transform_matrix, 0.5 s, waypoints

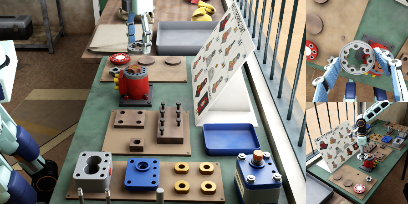R 512 127 983, -1 0 -100, 37 -93 0, 81. Base. Camera 314 -1095 1527, 16 83 -53, 98 -21 -2
matrix: 0.928 0.373 -0.012 0.512 0.372 -0.928 -0.003 0.127 -0.012 -0.001 -1.000 0.983; gripper: 0.081
base: 0.000 0.000 0.000

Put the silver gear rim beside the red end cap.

matrix: 0.928 0.373 -0.005 0.560 0.373 -0.928 0.001 0.268 -0.004 -0.003 -1.000 0.908; gripper: 0.070
